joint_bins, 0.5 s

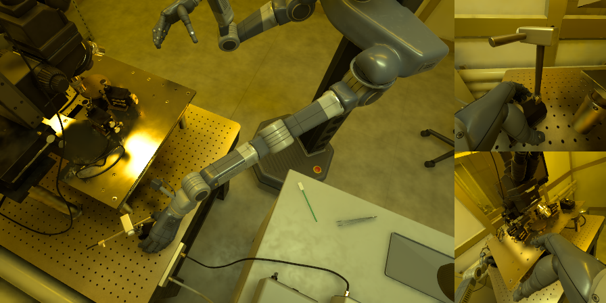R joints 19 63 -11 98 49 -95 64, 569 -115 1098, 19 84 -51, 97 -24 -4, 96, tips 15 -12 123, 21 106 124, 4 106 125, -13 107 122, -28 104 102. L joints 6 69 24 20 -34 -34 62, 828 343 802, 55 -26 -79, -52 -85 -8, 80, tips 15 1 124, 21 -94 125, 4 -94 125, -11 -95 121, -28 -95 107. Torso joints 445. Camera 659 576 1665, -17 -43 -89, -94 34 2

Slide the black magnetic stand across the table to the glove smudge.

128 128 128 129 128 128 128 255 128 128 128 128 128 128 128 128 128 128 128 128 128 128 128 127 128 129 133 130 124 124 175 128 121 128 128 134 128 128 134 128 128 132 128 129 139 131 128
